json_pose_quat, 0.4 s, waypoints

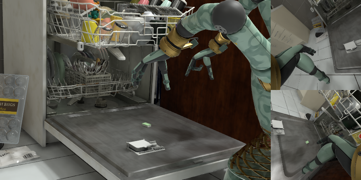R 387 -249 251, 0 0 -100, 100 0 0, 61, tips 13 -11 103, 13 89 104, 5 37 63. L 408 178 291, 0 0 -100, -100 0 0, 81, tips 13 10 103, 18 -89 104, 3 -90 105. Camera -24 1237 550, 40 -88 -24, -90 -43 6
{"right": {"position": [0.387, -0.249, 0.251], "rotation": [0.000, -0.707, -0.707, 0.001], "gripper": 0.061, "thumb": [0.013, -0.011, 0.103], "index": [0.013, 0.089, 0.104], "middle": [0.005, 0.037, 0.063]}, "left": {"position": [0.408, 0.178, 0.291], "rotation": [0.001, 0.708, -0.707, 0.000], "gripper": 0.081, "thumb": [0.013, 0.010, 0.103], "index": [0.018, -0.089, 0.104], "middle": [0.003, -0.090, 0.105]}}

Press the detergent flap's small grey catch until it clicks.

{"right": {"position": [0.388, -0.249, 0.215], "thumb": [0.013, -0.010, 0.103], "index": [0.014, 0.089, 0.104]}, "left": {"position": [0.408, 0.178, 0.255], "rotation": [0.000, 0.707, -0.707, 0.000]}}
